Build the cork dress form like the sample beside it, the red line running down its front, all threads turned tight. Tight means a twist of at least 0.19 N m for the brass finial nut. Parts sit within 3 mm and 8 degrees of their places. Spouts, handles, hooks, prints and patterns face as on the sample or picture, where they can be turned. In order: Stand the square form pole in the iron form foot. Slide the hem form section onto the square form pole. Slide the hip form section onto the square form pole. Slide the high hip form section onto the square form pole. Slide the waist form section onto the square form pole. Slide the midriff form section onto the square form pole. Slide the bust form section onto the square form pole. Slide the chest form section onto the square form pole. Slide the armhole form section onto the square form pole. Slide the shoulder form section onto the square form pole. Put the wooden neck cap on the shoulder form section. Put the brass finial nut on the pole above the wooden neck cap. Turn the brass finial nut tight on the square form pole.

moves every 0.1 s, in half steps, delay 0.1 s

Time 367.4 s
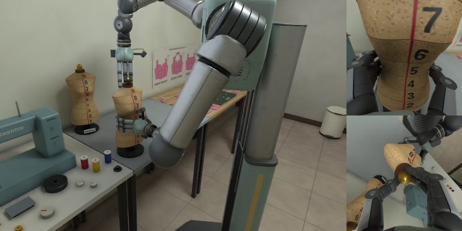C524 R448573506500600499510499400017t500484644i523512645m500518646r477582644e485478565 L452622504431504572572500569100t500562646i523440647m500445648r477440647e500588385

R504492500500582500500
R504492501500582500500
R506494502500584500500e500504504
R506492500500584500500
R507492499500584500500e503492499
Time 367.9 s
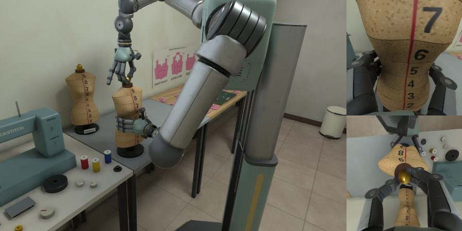C524 R448573507500600500436500423017t500484644i523512645m500518646r477582644e486478565 L452622504431504572572500569100t500562646i523440647m500445648r477440647e500588385

R507492499500584500500e505484493
R505492498502580501500e501492496
R505492498502570501500e499502502
R505492498500554500500e499504502
R503492497500530500500
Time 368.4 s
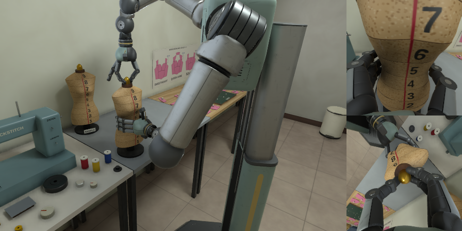C524 R449573508500600500401500484017t500484644i523513645m500518646r477582644e486477565 L451622503431504572572500569100t500562646i523440647m500444648r477440647e500588385

R503492497
hold
hold
Rt500513494i500492497m500486495
Rt500501500i500499500m500499500
Rt500499500i500501500m500501500
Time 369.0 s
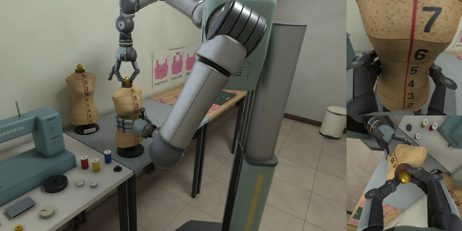C524 R450573508500600500400500492018t500483644i523513645m500518646r477582644e486477566 L451622504431504572572500569100t500562646i523440647m500444648r477440647e500588385

hold
Rt500500499i500501499m500500499
Rm500500499
Rt500497499i500505500m500504499r500501499
Rt500491500i500513501m500509500r500511493
Rt500488500m500509500r500513492
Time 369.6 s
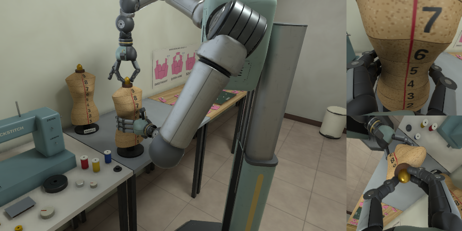C524 R449573507500600500400500492024t500479644i523516645m500521646r477582644e486477566 L452622504431503572572500569100t500562646i523440647m500444648r477440647e500588385

Rt500491501m500505501r500513491
Rt500496501i500504501r500510492
Rr500508493
Rr500506495
hold
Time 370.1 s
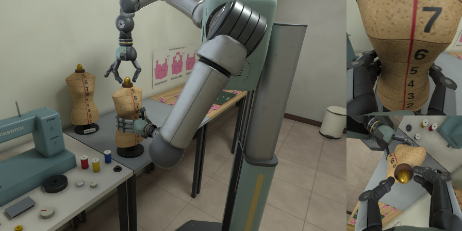C524 R450573507500600500400500492042t500469645i523528646m500529647r477599632e486477566 L452622504431504572572500569100t500562646i523440647m500444648r477440647e500588385

R501498498500490500500
R501498498500468500500
R499498497499446502500
R499498497499430502500e500492494
R499498497500420500500
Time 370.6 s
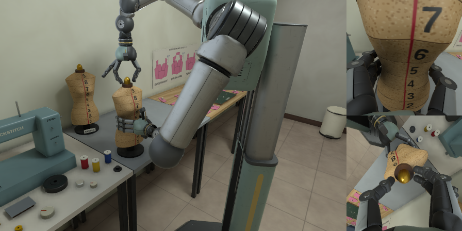C524 R449573507500600500405500470042t500469645i523528646m500529647r477602629e486477566 L452622504431504572572500569100t500562646i523440647m500444648r477440647e500588385

R500498496500418500500
R498498495500418500500e497488490
R498498495500418500500
R500498494500416500500
R502498494500416500500e498490488
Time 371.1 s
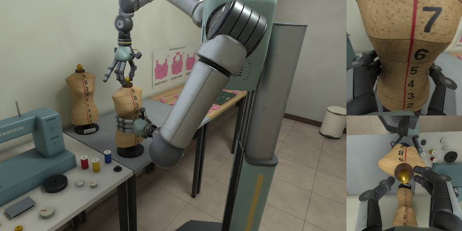C524 R448573507500600499452499412042t500469645i523528646m500529647r477602629e486474564 L452622504431504572572500569100t500562646i523440647m500444648r477440647e500588385

R502498494500416500500
R502498494500416500500
R503498493500418500500e498488488 Lt500465499i500521501m500515501
R503498493500416500500e499484487
R504498495500416500500e498488488
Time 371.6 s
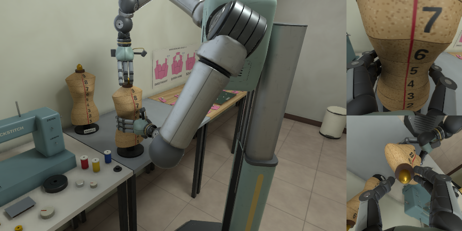C524 R448573506500600499529499404042t500469645i523528646m500529647r477602629e486471562 L452622504431504572572500569100t500562646i523440647m500444648r477440647e500588385

R504500495500418500500
R504498495500416500500
R504498495500418500500e497510503
R506498496499418502500
R507500499500416500500
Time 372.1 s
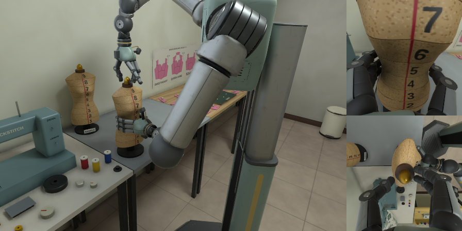C524 R449573505500600500589500454042t500469645i523528646m500529647r477602629e486469560 L452622504431503572572500569100t500562646i523440647m500445648r477440647e500588385

R506498496500418500500
R506498496500416500500e501488492
R507498499500416500500e499500502
R507498499500416500500
R506498500500416500500
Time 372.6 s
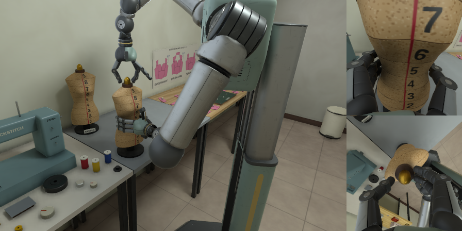C524 R450573504500600500595500531042t500469645i523528646m500529647r477602629e487469560 L452622503431503572572500569100t500562646i523440647m500445648r477440647e500588385

R506498502500416500500
R506498500500418500500
R504498500500418500500e499512508
R504498501500416500500
R503500503500416500500
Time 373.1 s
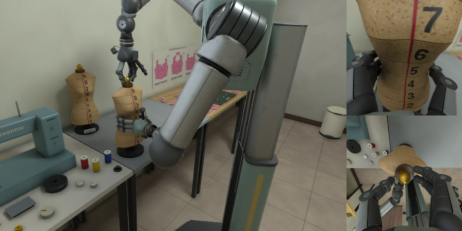C524 R451573505500600500545500589042t500469645i523528646m500529647r477602629e487469561 L452622504431503572572500569100t500562646i523440647m500445648r477440647e500588385

R504498501500416500500
R504498501500418500500
R503498503500418500500e500508506
R501498503500418500500
R499498502500418500500
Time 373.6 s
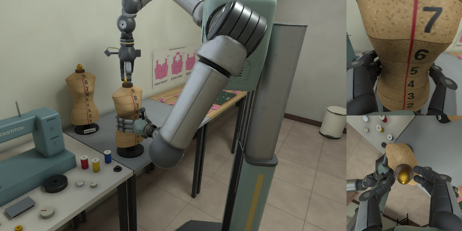C524 R451573506500600500468500595042t500469645i523528646m500529647r477602629e488469562 L452622503431504572572500569100t500562646i523440647m500445648r477440647e500588385

R499498502500416500500
R500498500500424500500
R500498500500438500500
R500498500500460500500
R503498499500482500500
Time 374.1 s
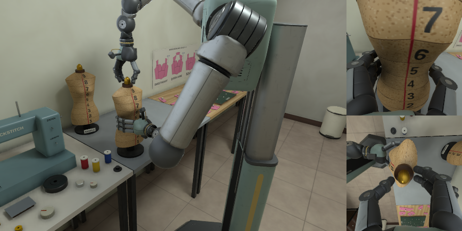C524 R450573507500600500414500550042t500469645i523528646m500529647r477602629e488468562 L452622504431504572572500569100t500562646i523440647m500445648r477440647e500588385

hold
hold
hold
Rt500504500i500497500m500496500
R501500498t500507500i500493500m500492500
Rt500510500i500490500m500490500
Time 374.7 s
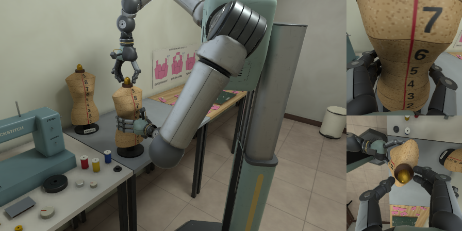C524 R450573507500600500410500543038t500471645i523527646m500527647r477602629e488468562 L452622504431504572572500569100t500562646i523440647m500445648r477440647e500588385

Rt500511500i500489500m500489500
Rt500511500i500490500m500494500
R503498497t500500499i500495500m500499500
Rt500502499i500499500m500496499
Rt500513495i500493497m500486495r500497502
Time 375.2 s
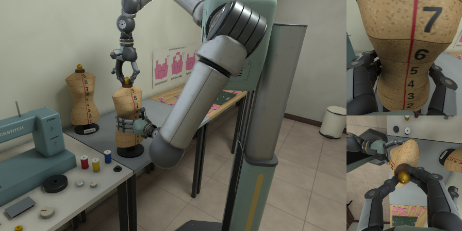C524 R450573507500600500410500543024t500479645i523514647m500520648r477602629e488468562 L452622504431503572572500569100t500562646i523440647m500445648r477440647e500588385

Rt500525489i500484493m500478491r500494505
Rt500533483i500478489m500472487r500494505
Rt500531483i500481490r500494505
Rt500525488i500485493m500476490r500494505
R503496497500510500500t500521490i500488495m500478491r500493505
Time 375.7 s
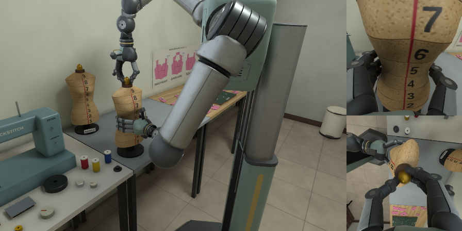C524 R450573507500600500410500543018t500483644i523511645m500518647r477595635e488468562 L451622504431504572572500570100t500562646i523440647m500445648r477440647e500588385

R503496497500532500500r500493504
R504498495500554500500r500493504
R504498495500572500500r500493504
R504496495500580500500t500523489i500487494m500477490r500493504
R505496493500582500500t500525487i500484493m500475489r500493503e496506500
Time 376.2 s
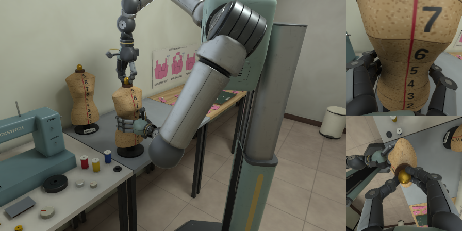C524 R451573507500600500438500578018t500483644i523511645m500518647r477585642e488470563 L451622504431504572572500569100t500562646i523440647m500445648r477440647e500588385

R503498493500584500500t500528485i500482491m500472487e496502499
R503496493500584500500t500529484i500481491m500471487r500496501
R503496493500584500500
R500496494501584503500r500499501
R500496494502584501500
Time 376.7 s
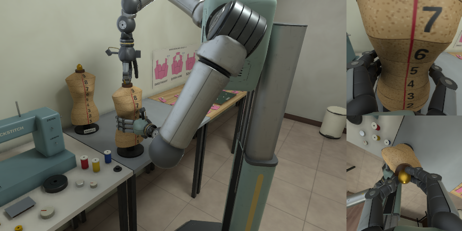C524 R451573505500600499512500599018t500483644i523511645m500518647r477577645e487473564 L452622504431504572572500569100t500562646i523440647m500445648r477440647e500588385

R500496494500584500500
R499496493500584500500e496506500
R498496495500586500500
R498496495500584500500
R500496496499584502500
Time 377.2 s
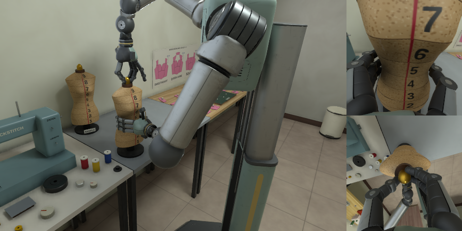C524 R450573505501600500579500561018t500483644i523511645m500518647r477577645e485475564 L452622504431504572572500569100t500562646i523440647m500445648r477440647e500588385

R499496497501584503500e496504499
R499496497502584501500
R497496497500584500500
R496496499500584500500e499498497
R497496501500584500500e503484493
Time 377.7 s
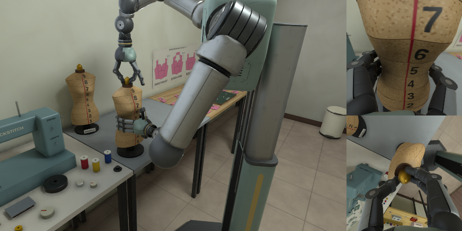C524 R449573504500600499599500486018t500483644i523511645m500518647r477577645e484478564 L452622504431504572572500569100t500562645i523440647m500445648r477440647e500588385

R500496500500584500500
R500496500502584501500
R500496500502584501500e497506501
R499496502500582500500
R501496503500584500500e502496501
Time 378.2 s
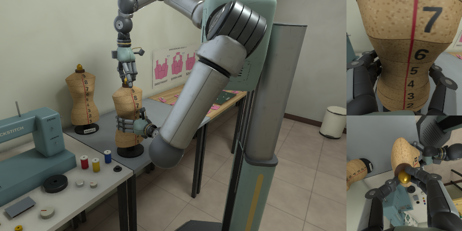C524 R448573505500600500559500419018t500483644i523511645m500518647r477577645e484477564 L452622504431504572572500569100t500562645i523440647m500445648r477440647e500588385

R501496503500584500500e504484495
R502496501502584501500
R504496501502578501500
R502496501500564500500
R502496501500542500500
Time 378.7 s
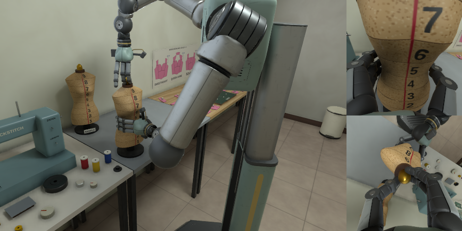C524 R448573506500600500488500401018t500483644i523511645m500518647r477577645e485477564 L452622503431504572572500569100t500562645i523440647m500445648r477440647e500588385

R503496499500518500500t500527486i500483492m500473487
Rt500521490i500488495m500477490r500499500
Rt500521491i500489495m500478491
hold
Rr500501500
hold
R503494497
hold
Rt500523489i500487494m500477489
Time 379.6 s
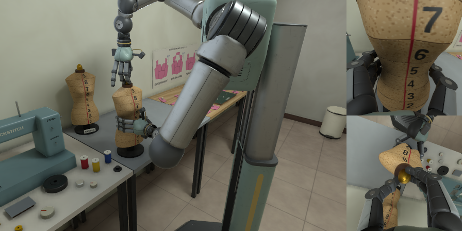C524 R448573506500600500475500403018t500482645i523511645m500518647r477578645e485478565 L452622504431504572572500569100t500562645i523440647m500445648r477440647e500588385

Rt500526487i500485493m500474488
Rt500528485i500483492m500472487
R501494498500504500500t500530484i500482491m500471486
R503494499500520500500e501494498
R503494499499540502500t500529484
R504494500499558502500e503496499
R506494500500570500500e504486495
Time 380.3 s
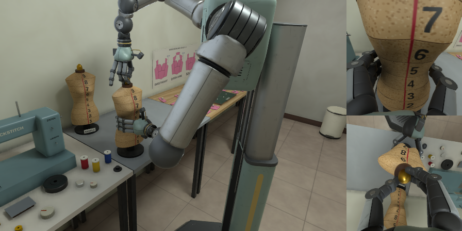C524 R448573507500600499455499411018t500483644i523511645m500518647r477577645e485478565 L452622503431504572572500569100t500562645i523440647m500445648r477440647e500588385

R504494500500576500500
R504494500500578500500e500502500
R504494500500578500500
R507494499500576500500
R505494498500564500500
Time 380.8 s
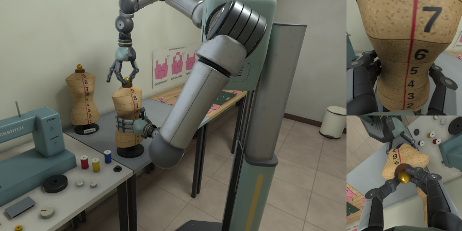C524 R449573507500600500407500463018t500483644i523511645m500518647r477577645e486477566 L451622504431504572572500570100t500562645i523440647m500445648r477440647e500588385

R505494498500550500500e500500500
R503494497500528500500
hold
hold
Rt500522489i500486494m500477490
Rt500508497i500495498m500492497
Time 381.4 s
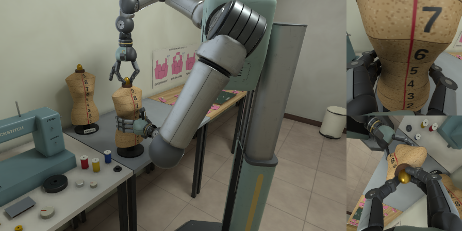C524 R449573507500600500400500492018t500483644i523511645m500518647r477577645e486478566 L451622503431504572572500570100t500562645i523440647m500445648r477440647e500588385

Rt500499500i500501500m500501500
hold
Ri500501500
Rt500501500m500501500
Rt500499500i500503500m500502500
Rt500494499i500510500m500506499r500508496
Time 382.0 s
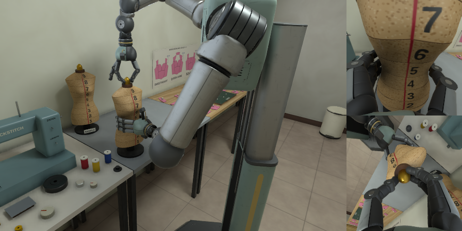C524 R449573507500600499400500492024t500479645i523513646m500521647r477577645e486478566 L452622504431504572572500569100t500562645i523440647m500445648r477440647e500588385

Rt500489499i500517500m500508499r500514492
Rt500488499i500513501r500519488
Rt500494500i500507501r500515490
Rt500499500r500511492
Rr500506495 Lt500466500i500521502m500514501r500519501
